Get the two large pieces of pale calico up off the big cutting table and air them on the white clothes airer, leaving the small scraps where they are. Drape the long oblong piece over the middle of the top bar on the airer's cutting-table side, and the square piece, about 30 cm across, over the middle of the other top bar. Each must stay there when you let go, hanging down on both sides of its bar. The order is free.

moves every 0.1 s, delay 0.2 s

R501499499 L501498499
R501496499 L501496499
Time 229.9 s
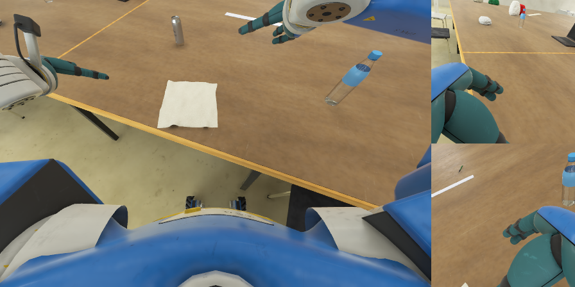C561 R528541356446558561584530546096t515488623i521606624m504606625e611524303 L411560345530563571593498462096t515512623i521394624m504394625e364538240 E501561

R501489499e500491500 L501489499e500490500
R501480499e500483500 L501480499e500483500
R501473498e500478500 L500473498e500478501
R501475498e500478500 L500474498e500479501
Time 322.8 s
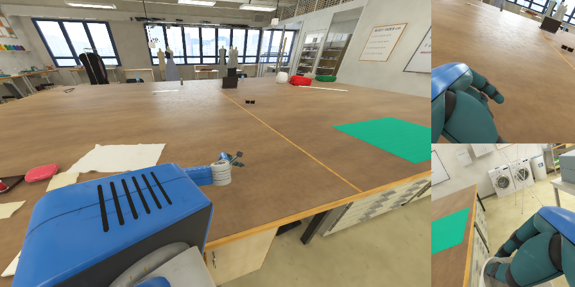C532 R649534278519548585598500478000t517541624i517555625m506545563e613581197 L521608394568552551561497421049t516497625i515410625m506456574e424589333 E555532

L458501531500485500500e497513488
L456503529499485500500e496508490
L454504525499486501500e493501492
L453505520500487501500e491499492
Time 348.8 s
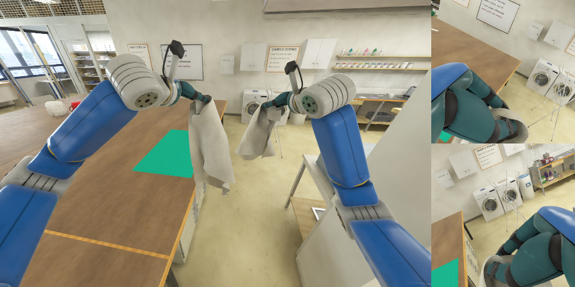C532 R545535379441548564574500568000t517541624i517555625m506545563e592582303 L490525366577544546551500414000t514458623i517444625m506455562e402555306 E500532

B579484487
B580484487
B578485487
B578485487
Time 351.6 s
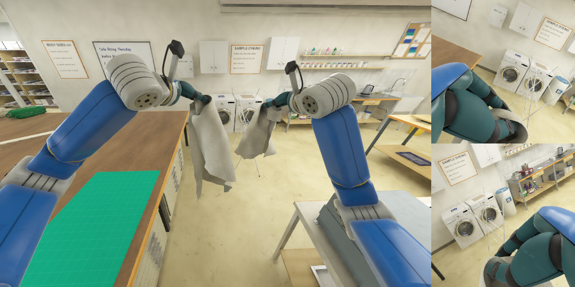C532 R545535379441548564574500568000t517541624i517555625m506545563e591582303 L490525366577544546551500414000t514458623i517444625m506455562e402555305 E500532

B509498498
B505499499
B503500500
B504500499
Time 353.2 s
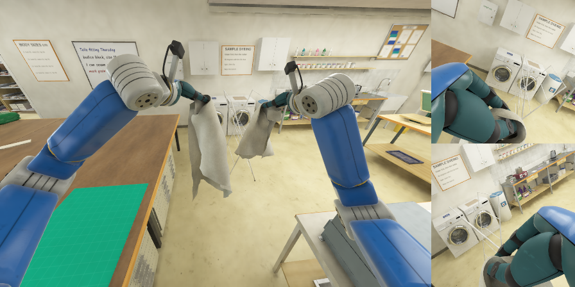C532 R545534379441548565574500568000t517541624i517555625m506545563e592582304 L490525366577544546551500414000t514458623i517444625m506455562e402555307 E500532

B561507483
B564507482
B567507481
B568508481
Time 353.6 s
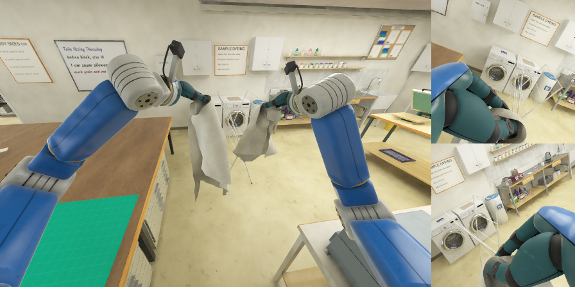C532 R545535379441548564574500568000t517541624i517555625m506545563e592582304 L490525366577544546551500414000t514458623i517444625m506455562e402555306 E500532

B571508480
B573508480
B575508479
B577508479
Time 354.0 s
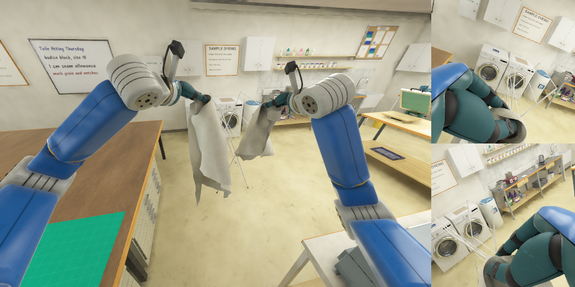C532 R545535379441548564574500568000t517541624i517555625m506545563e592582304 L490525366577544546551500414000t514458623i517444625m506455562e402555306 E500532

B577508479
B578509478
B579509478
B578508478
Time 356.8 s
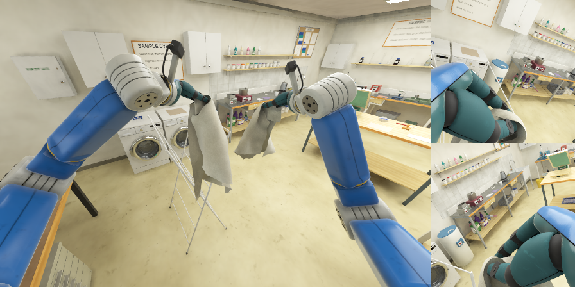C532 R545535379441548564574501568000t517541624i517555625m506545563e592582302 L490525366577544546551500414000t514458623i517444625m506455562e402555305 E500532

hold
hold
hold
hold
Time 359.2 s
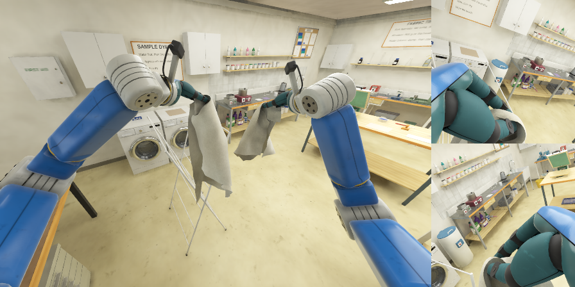C532 R545535379441548564574500568000t517541624i517555625m506545563e592582303 L490525366577544546551500414000t514458623i517444625m506455562e402555306 E500532

hold
hold
hold
hold
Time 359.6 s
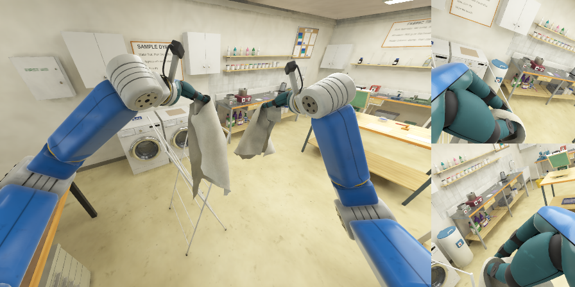C532 R545535379441548564574500568000t517541624i517555625m506545563e592582303 L490525366577544546551500414000t514458623i517444625m506455562e402555306 E500532

hold
hold
hold
hold
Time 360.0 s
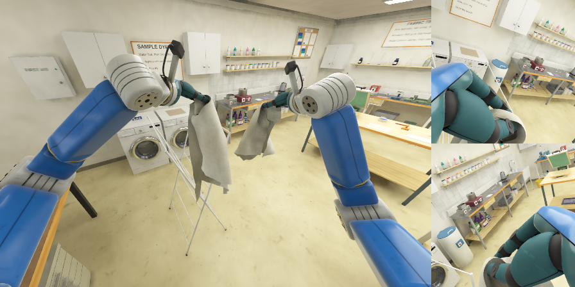C532 R545535379441548564574500568000t517541624i517555625m506545563e592582303 L490525366577544546551500414000t514458623i517444625m506455562e402555306 E500532

hold
hold
hold
hold
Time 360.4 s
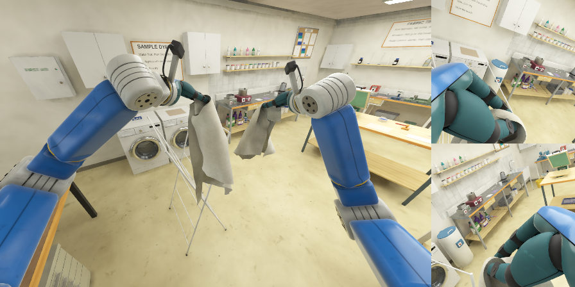C532 R545535379441548564574500568000t517541624i517555625m506545563e592582303 L490525366577544546551500414000t514458623i517444625m506455562e402555306 E500532

hold
hold
hold
hold
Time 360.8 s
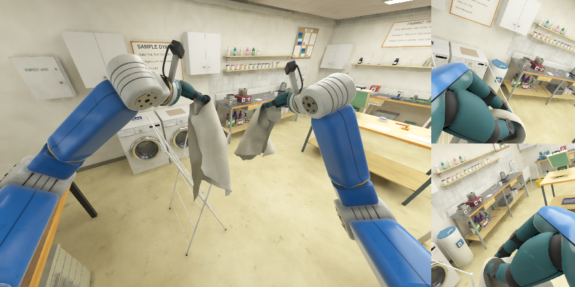C532 R545535379441548564574500568000t517541624i517555625m506545563e592582303 L490525366577544546551500414000t514458623i517444625m506455562e402555306 E500532

hold
hold
hold
hold
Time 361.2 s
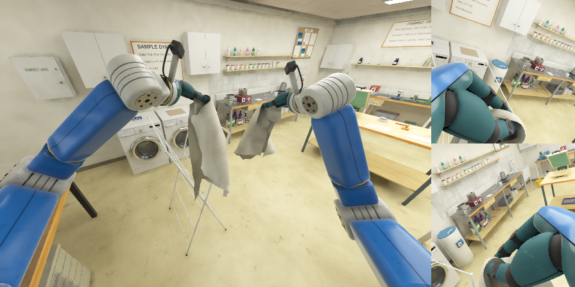C532 R545535379441548564574500568000t517541624i517555625m506545563e592582303 L490525366577544546551500414000t514458623i517444625m506455562e402555306 E500532

hold
hold
hold
B501499501
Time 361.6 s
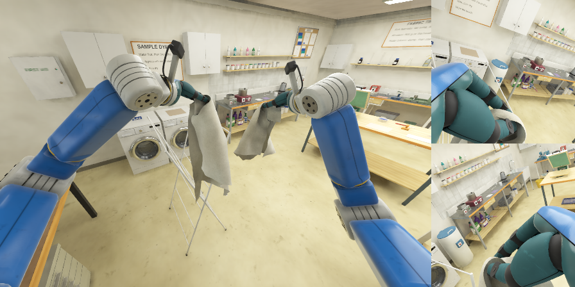C532 R545535379441548564574500568000t517541624i517555625m506545563e592582303 L490525366577544546551500414000t514458623i517444625m506455562e402555306 E500532

B507495505
B517489511
B528482517
B537476523
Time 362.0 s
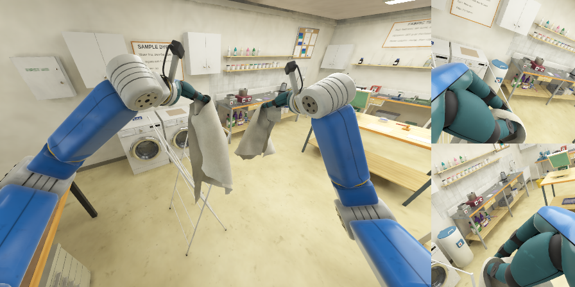C532 R545534379441548565574500568000t517541624i517555625m506545563e592582304 L490525366577544546551500414000t514458623i517444625m506455562e402555307 E500532

B545472528
B552468532
B557465534
B559464536
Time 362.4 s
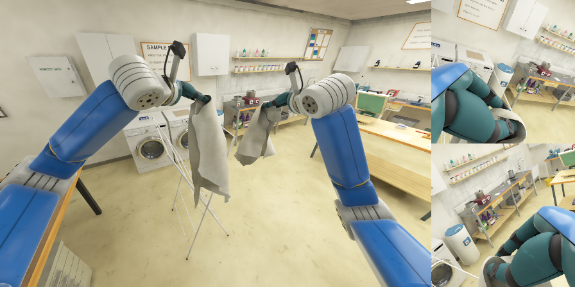C532 R546534380441548565574500567000t517541624i517555625m506545563e594582305 L491525367578543546551500414000t514458623i517444625m506455562e404555308 E500532

B558465536
B556466535
L495498496 B552468532
B546472529
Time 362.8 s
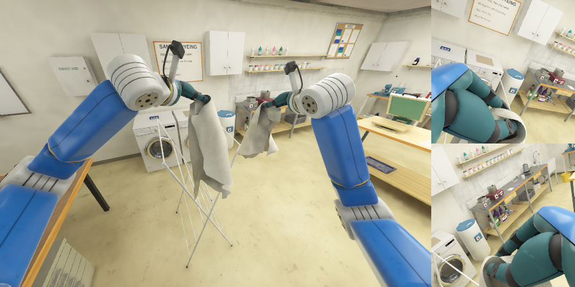C532 R545535379441548564574501568000t517541624i517555625m506545563e590582303 L490525366577544546551500414000t514458623i517444625m506455562e401555306 E500532

B537476524
B528482518
B519488512
B509495505
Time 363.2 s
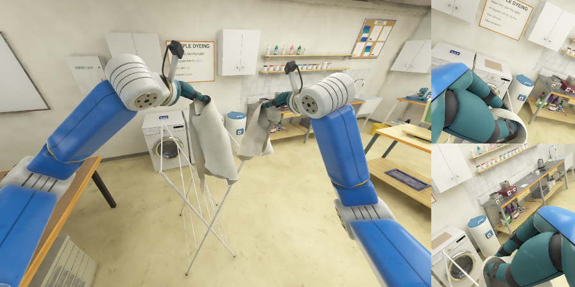C532 R545535379441548564574501568000t517541624i517555625m506545563e590581302 L490525366577544546551500414000t514458623i517444625m506455562e400555304 E500532

B507496505
B516492511
B529486519
B540481527
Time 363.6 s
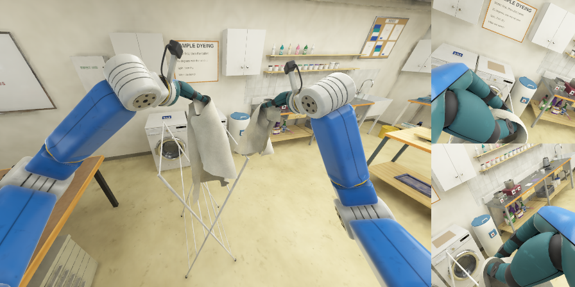C532 R544535378441548564574501568000t517541624i517555625m506545563e590581303 L489525366577544546551500414000t514458623i517444625m506455562e400555305 E500532

B549478533
B556475537
B560474540
B561473541
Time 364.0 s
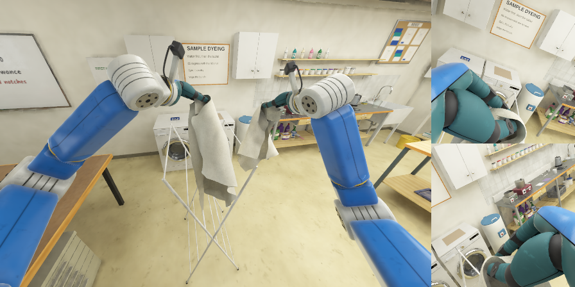C532 R545534380441548565574500567000t517541624i517555625m506545563e594582306 L490524367578543546551500414000t514458623i517444625m506455562e404556309 E500532

B558475539
B554477536
B545481531
B535484524
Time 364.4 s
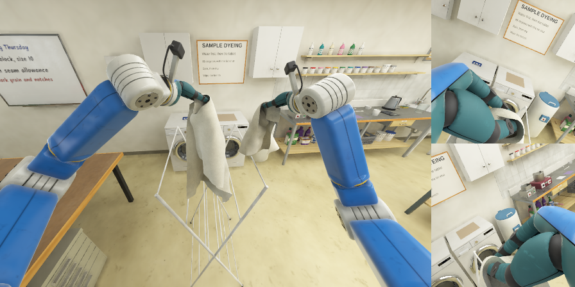C532 R545535379441548564574501568000t517541624i517555625m506545563e590582302 L490525366577544546551500414000t514458623i517444625m506455562e400555305 E500532

B524489516
B511495508
hold
hold
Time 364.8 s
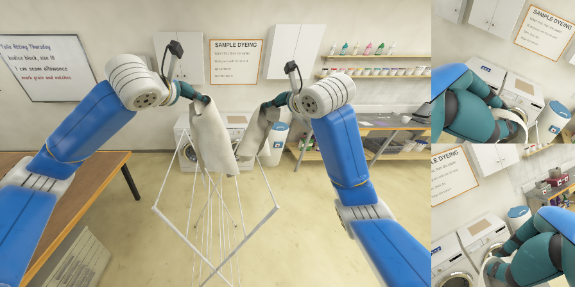C532 R545535378441549564574501568000t517541624i517555625m506545563e591581301 L489525366577544546551499414000t514458623i517444625m506455562e401555303 E500532

hold
hold
hold
hold
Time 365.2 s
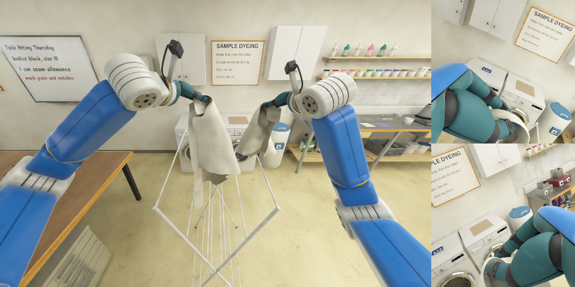C532 R545534378441548565574500568000t517541624i517555625m506545563e591582304 L490524366577544546551500414000t514458623i517444625m506455562e401555307 E500532

hold
hold
hold
hold
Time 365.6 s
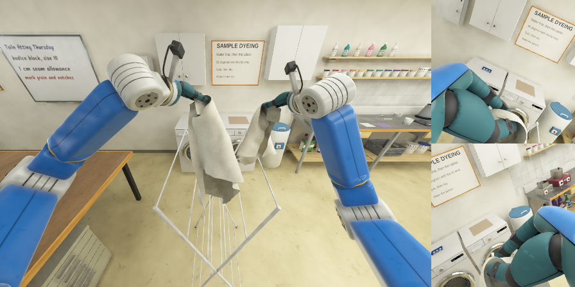C532 R545535379441548564574500568000t517541624i517555625m506545563e592582303 L490525366577544546551500414000t514458623i517444625m506455562e402555305 E500532

hold
hold
hold
hold
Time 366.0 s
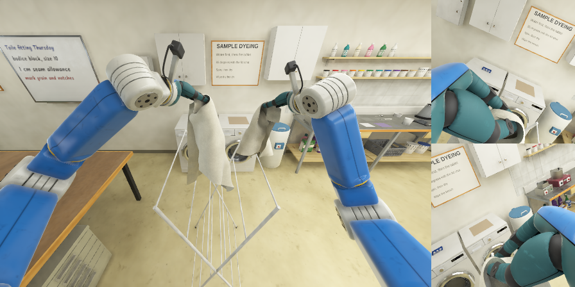C532 R545534379441548565574500568000t517541624i517555625m506545563e592582304 L490525366577544546551500414000t514458623i517444625m506455562e402555306 E500532

R500499499 L500499499
hold
hold
hold
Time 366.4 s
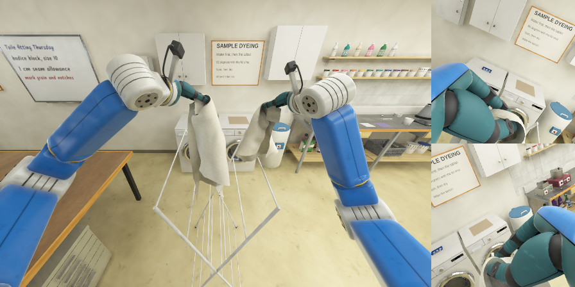C532 R545535379441548564574500568000t517541624i517555625m506545563e592582303 L490525366577544546551500414000t514458623i517444625m506455562e402555306 E500532

hold
hold
hold
hold
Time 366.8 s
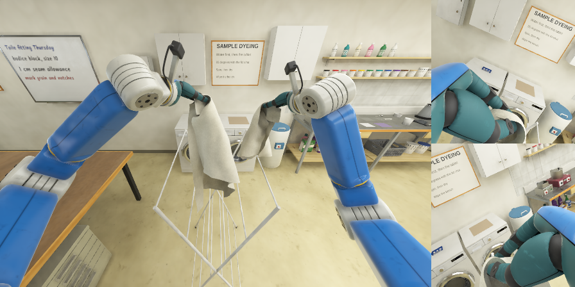C532 R545535379441548564574500568000t517541624i517555625m506545563e592582303 L490525366577544546551500414000t514458623i517444625m506455562e402555306 E500532

hold
hold
hold
hold
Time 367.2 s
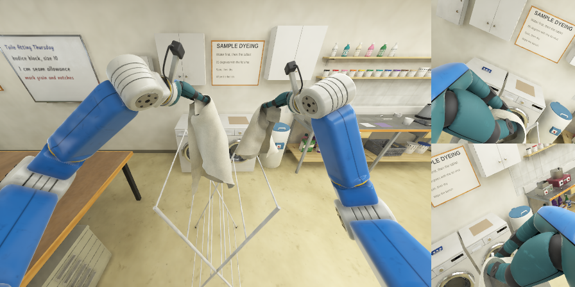C532 R545535379441548564574500568000t517541624i517555625m506545563e592582303 L490525366577544546551500414000t514458623i517444625m506455562e402555306 E500532

hold
hold
hold
hold
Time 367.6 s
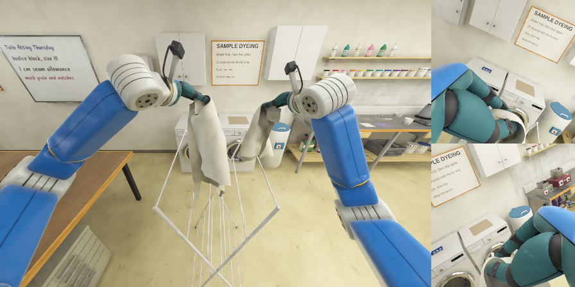C532 R545535379441548564574500568000t517541624i517555625m506545563e592582303 L490525366577544546551500414000t514458623i517444625m506455562e402555306 E500532

hold
hold
hold
hold
